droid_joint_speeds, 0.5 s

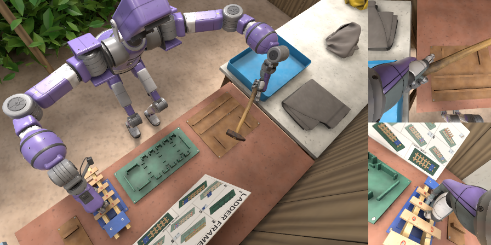R joints 143 80 -108 89 88 -52 8, 566 -458 856, 0 0 -100, 100 4 0, 13, tips 14 31 124, 23 59 125, 6 59 125, -10 43 56. L joints 145 64 -106 71 114 -87 40, 535 363 907, -44 -56 -70, -72 -25 65, 0, tips 64 -97 79, 22 -38 63, 5 -41 52, -12 -41 47. Torso joints 273. Base. Camera 781 -295 1770, -30 31 -90, 60 79 8

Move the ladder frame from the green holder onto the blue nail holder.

[-0.03, 0.00, -0.01, 0.01, -0.01, 0.03, 0.01, 1.00, 0.000, 0.000, 0.000, 0.000, 0.000, 0.000, 0.000, 0.000, 0.000, 0.000, 0.000, 0.000, 0.00, 0.00, 0.00, 0.00, 0.00, 0.00, 0.00, 1.00, 0.000, 0.000, 0.000, 0.000, 0.000, 0.000, 0.000, 0.000, 0.000, 0.000, 0.000, 0.000, 0.000, 0.000, 0.000, 0.000]
